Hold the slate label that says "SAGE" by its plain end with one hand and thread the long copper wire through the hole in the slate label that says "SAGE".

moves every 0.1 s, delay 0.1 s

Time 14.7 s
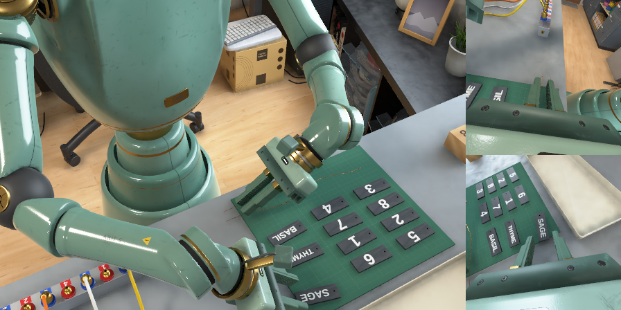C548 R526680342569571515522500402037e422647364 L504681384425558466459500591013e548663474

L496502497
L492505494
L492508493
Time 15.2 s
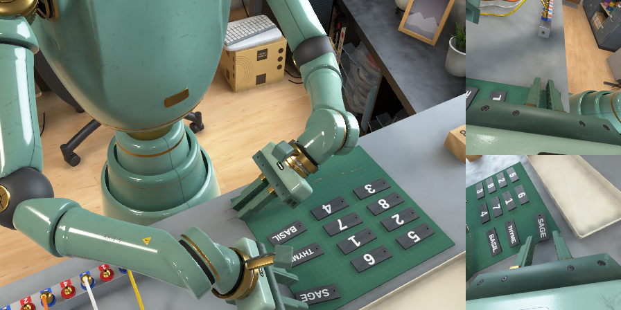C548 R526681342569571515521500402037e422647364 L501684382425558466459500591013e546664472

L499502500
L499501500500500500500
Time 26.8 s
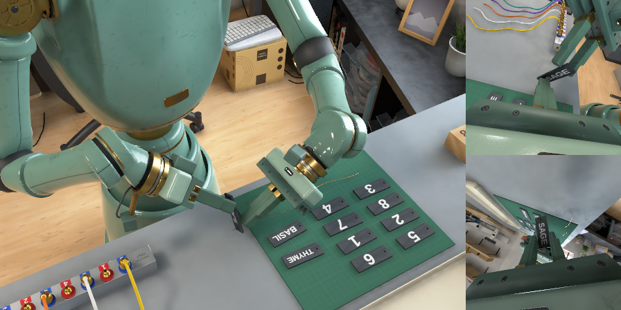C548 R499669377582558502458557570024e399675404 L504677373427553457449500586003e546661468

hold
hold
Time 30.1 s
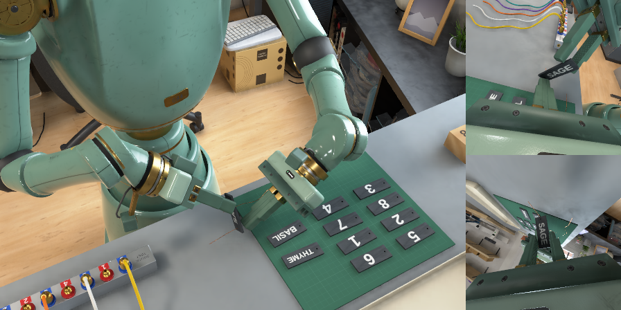C548 R499669377582558502458557570024e399674404 L505679373427552457449500586000e546661469

hold
hold
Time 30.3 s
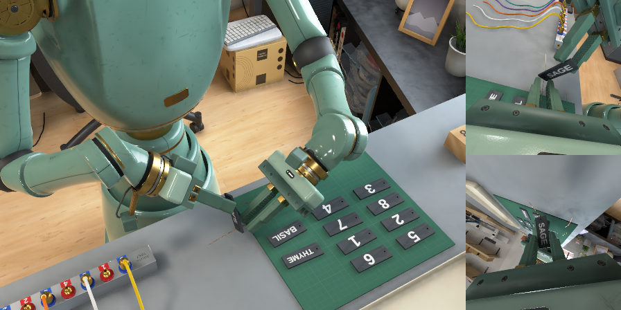C548 R499669377582558502458557570024e399674404 L505679373427552457449500586030e546661469

hold
L503496502
L509488506e505499503
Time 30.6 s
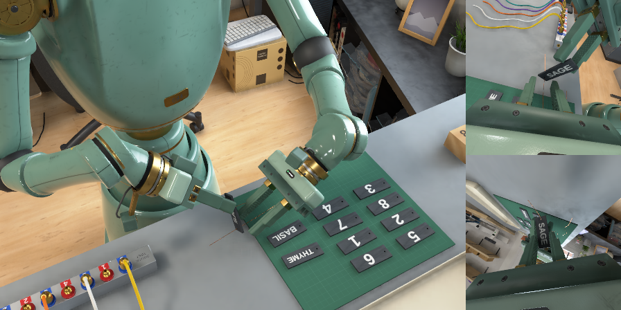C548 R499669377582558502458557570024e399674404 L505679373427552457449500586030e546661469

L516479510
L522474514
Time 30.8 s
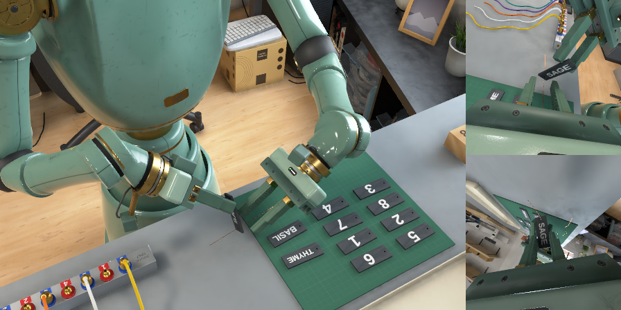C548 R499669377582558502458557570024e399675404 L507675374427552457449500586030e548661470

R499500501498498500500 L527471516
R499500501495496500500 L529472518
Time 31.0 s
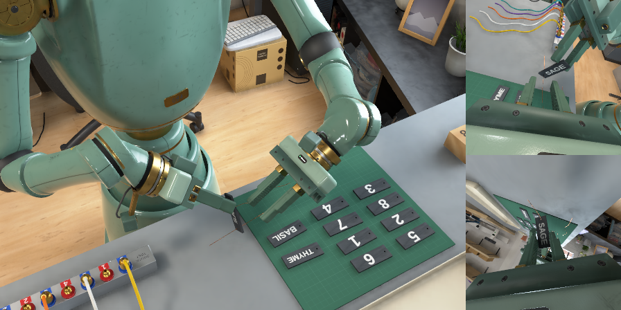C548 R499669377582558502458558570024e398674404 L513670377427553456449500586030e553659473

R498501501491493501500 L529473518
R498501501488490501500 L529474519
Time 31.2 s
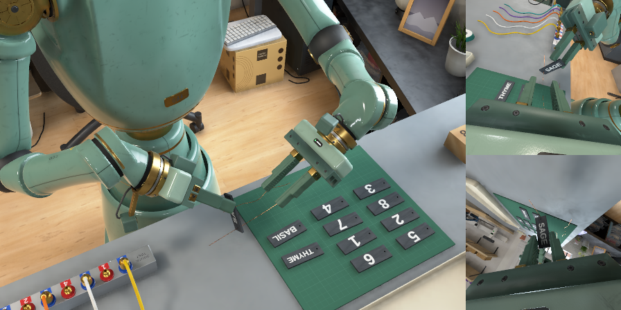C548 R499669377581558502455561566024e397674402 L519664381427553457449500586030e558656475

R498502501486488501500 L529475518500500501500e517489512
R497502501486488501500 L527478517e514490511
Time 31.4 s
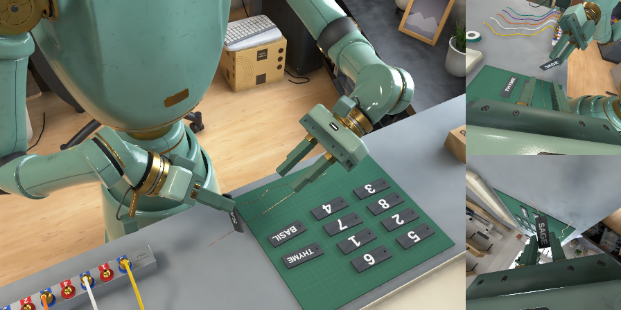C548 R498670377580560503448567553024e395672400 L527658386427552456449500586030e562653478

R497502501486488501500 L523482514e512490509
R497503501486488500500 L517485511e510491507
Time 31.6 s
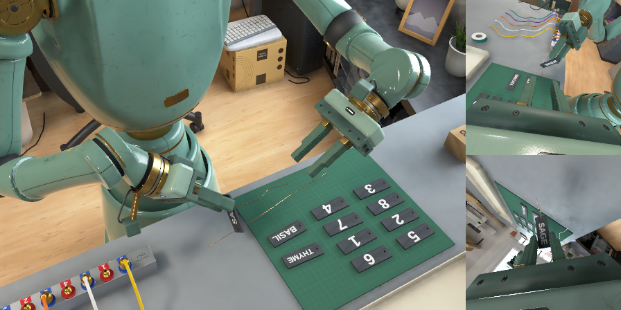C548 R498670377579561504443572541024e394671397 L532654389427552456449500586030e564651480

R497504501486488500500 L511491508
R497503501486489501500 L505496504
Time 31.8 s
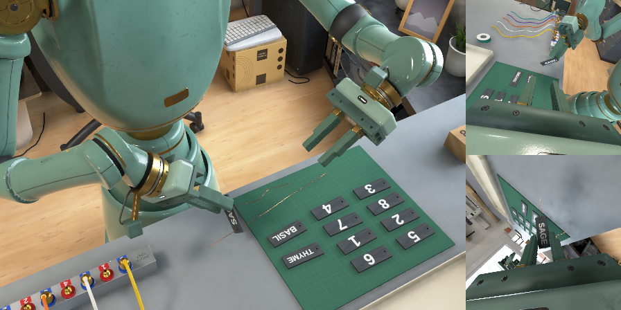C548 R497671378579561504441574531024e392669395 L534652390427552456449500586030e566650481

R497503500485488501500
R497503499486488501500
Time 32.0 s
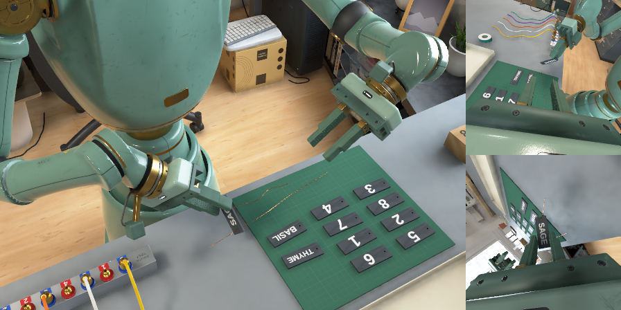C548 R497672378578562504438576518024e390668393 L535651391427552457449500586030e566650482

R497504499486488501500
R497504500486488500500
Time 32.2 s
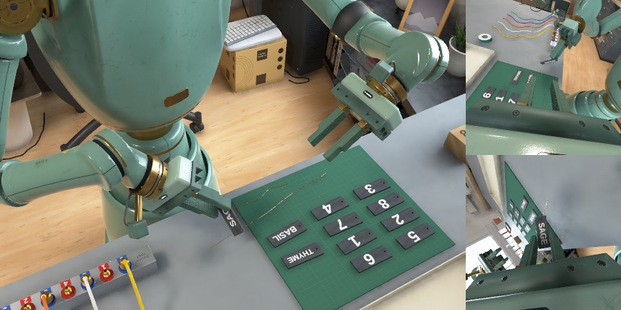C548 R496673377577564505436577505024e389666391 L535651391427552457449500586030e566650482

R497504500486488500500
R497504499486489501500
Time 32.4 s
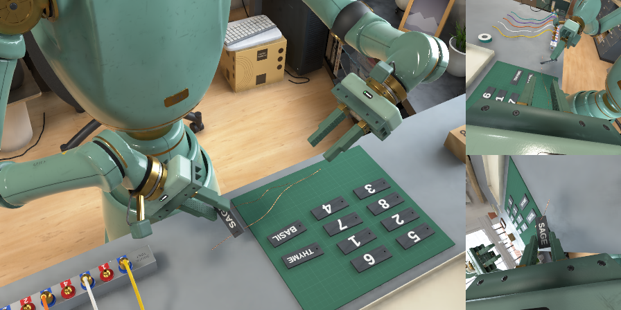C548 R496674377577564504436577491024e387664389 L535651391427552457449500586030e566650481

R497504499486489501500
R497504499486488501500
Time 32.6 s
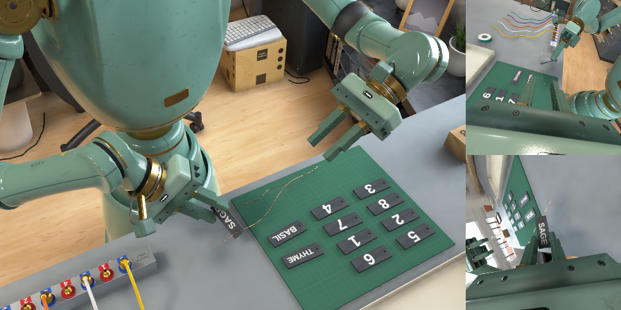C548 R495675377575566504437574478024e386663387 L535651391427552457449500586030e566650481

R497504498486488501500
R497504498486488501500
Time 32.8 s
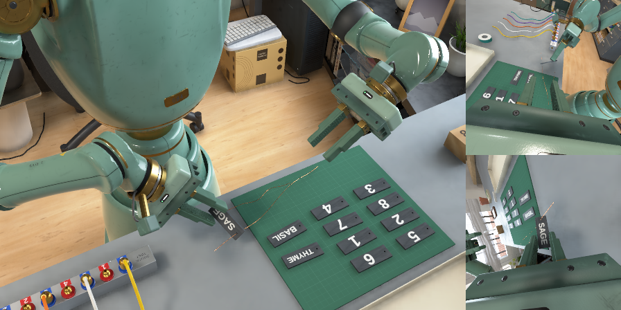C548 R495676377575567504439571465024e385661385 L535651391427552457449500586030e566650481

R497504498486488501500
R497504498485489500500
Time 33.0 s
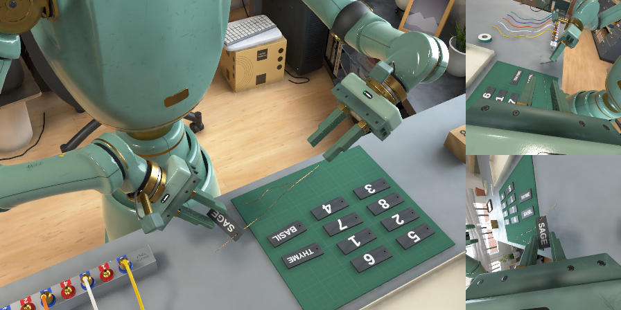C548 R494677377574568503442566452024e384659383 L535651391427552457449500586030e566650481

R497505497485489500500
R497505497486488501500
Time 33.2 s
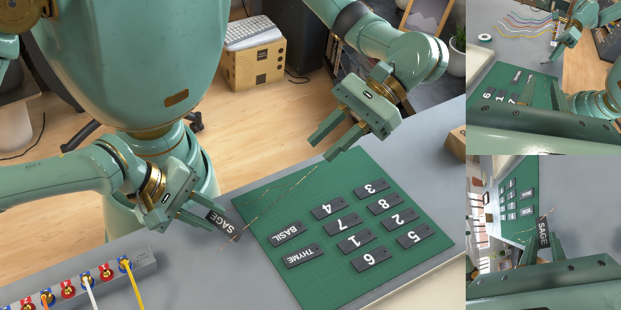C548 R493678376573568501446560441024e383658382 L535651391427552457449500586030e566650481

R497504497486488501500
R498504497486488501500
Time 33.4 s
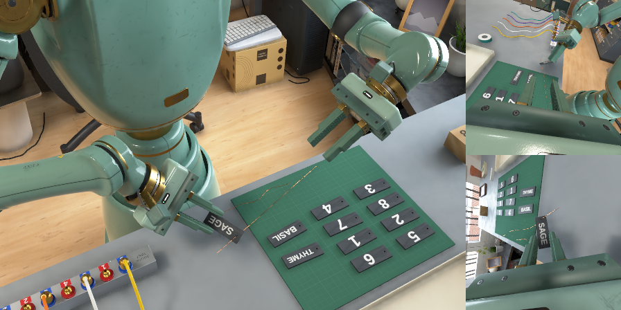C548 R493679375572569501451552430024e382656380 L535651391427552457449500586030e566650481

R498504497486488501500
R498504497486488501500
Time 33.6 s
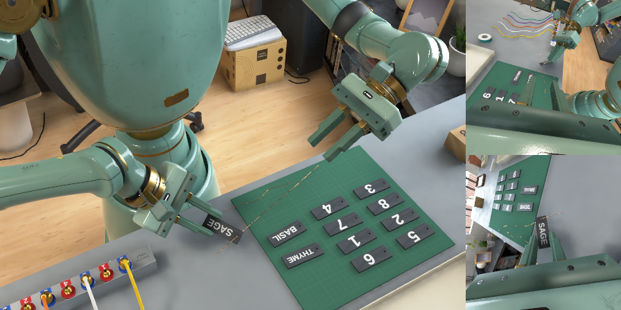C548 R492680375572570500457544421024e382654379 L535651391427552457449500586030e566650481

R498504497486489501500
R497504497486489501500
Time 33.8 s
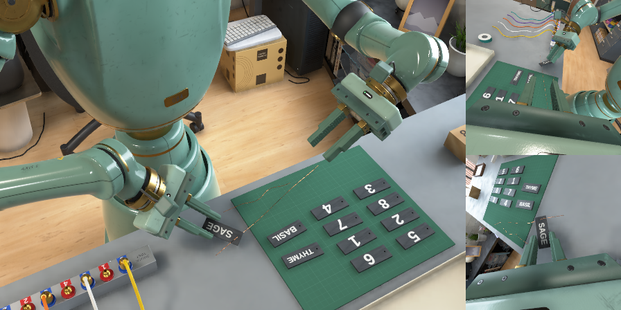C548 R492681374571570498465533412024e381653378 L535651391427552457449500586030e566650481

R498503496486488501500
R498503496485488501500
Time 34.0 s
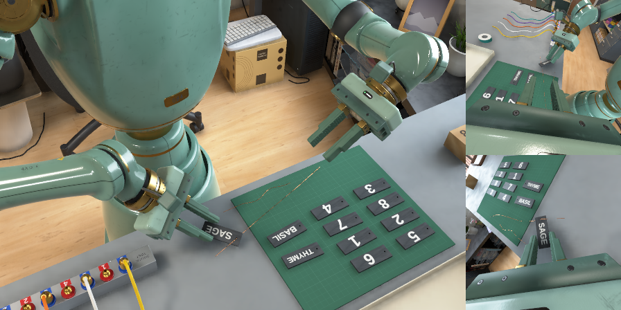C548 R492682373571571497471526408024e381651376 L535651391427552457449500586030e566650481

R498504496486489501500
R499503497488490500500
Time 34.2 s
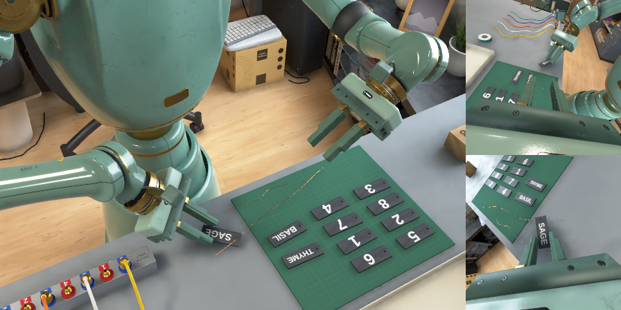C548 R491683372570571496479515403024e380650375 L535651391427552457449500586030e566650481

R499502498490491500500
R499502498492493501500
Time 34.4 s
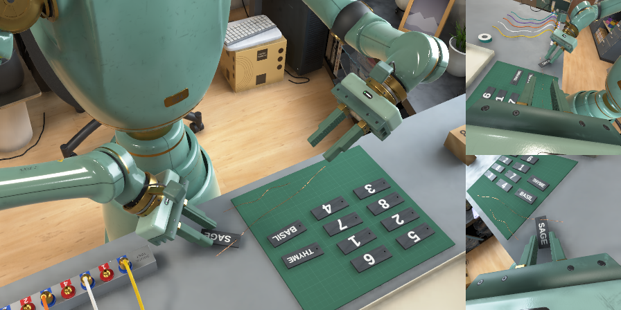C548 R491684371571571495487505401024e380649375 L535651391427552457449500586030e566650481

R498503498494495501500
R495504497
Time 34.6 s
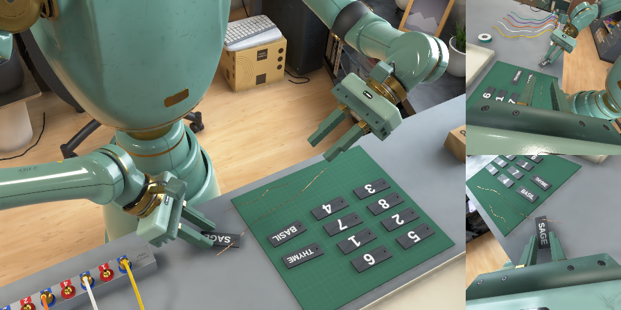C548 R491684371570571494491500400024e380648374 L535651391427552457449500586030e566650481

R495504497
R497502498
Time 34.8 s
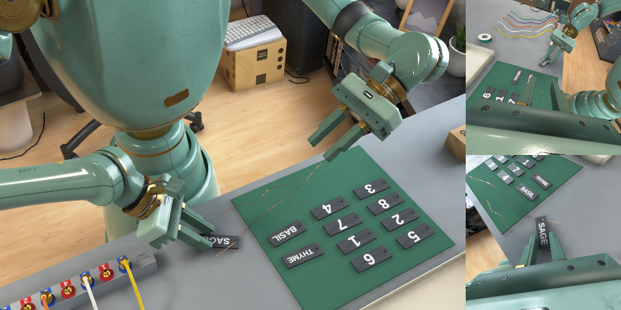C548 R490685370570571494492500400024e379648374 L535651391427552457449500586030e566650481

hold
hold
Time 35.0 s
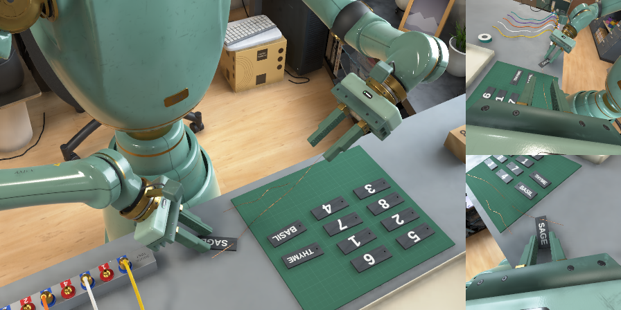C548 R490685370571571494492500400024e378648374 L535651391427552457449500586030e566650481

hold
R499502500
R499503500
hold
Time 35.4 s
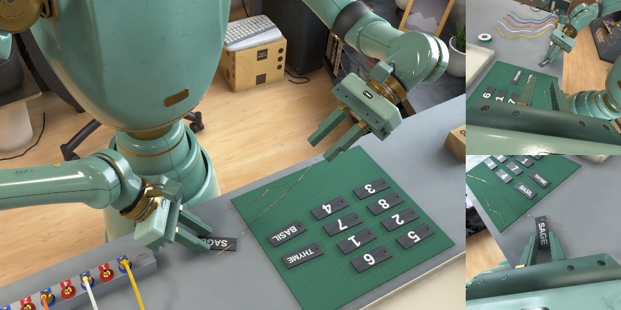C548 R490685370571570494492500400024e378648375 L535651391427552457449500586030e566650481

hold
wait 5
R499503500500500500516
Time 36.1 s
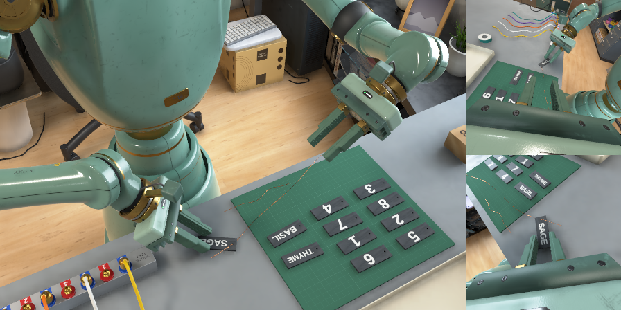C548 R490685370571570494492500400024e378648375 L535651391427552457449500586030e566650481

hold
hold
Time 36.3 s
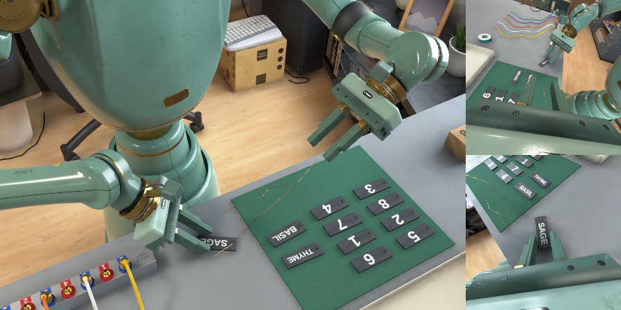C548 R489685369571570494492500400039e378647375 L535651391427552457449500586030e566650481

L500499501
R498499504
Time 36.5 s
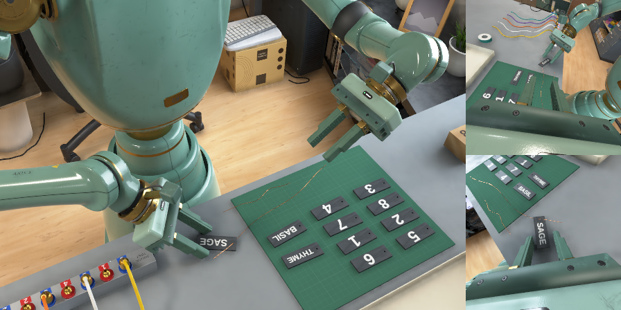C548 R489685369571570494491500400039e378647375 L535651391427552457449500586030e566650481

R495490504
R492477502500500501500
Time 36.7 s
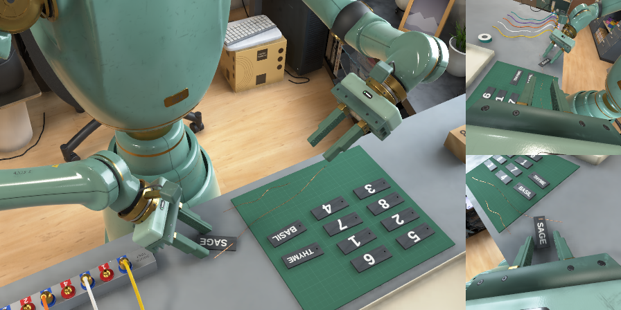C548 R489685370571570494492500400040e377647374 L535651391427552457449500586030e566650481

R488466501
R486462501
